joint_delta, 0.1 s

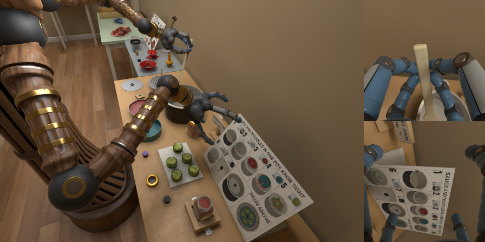R joints 86 56 -102 130 14 -76 98, 680 -401 257, 74 -19 -64, 32 -74 59, 187, tips 0 -104 179, 103 0 179, 0 103 179, -103 0 179. L joints 57 82 -107 128 7 -58 -117, 755 144 354, 87 -24 -43, 29 -45 84, 22, tips 0 21 175, 19 -7 174, 3 -20 175, -19 7 174. Torso joints 448. Base. Camera 309 -892 804, 27 67 -69, 94 -35 3

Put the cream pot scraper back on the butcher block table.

R500500500500500499500501t500500501i500500500m500500500r500500500 L525524521477610542507484t503480487i482524488m481523484r518477488 B500500500
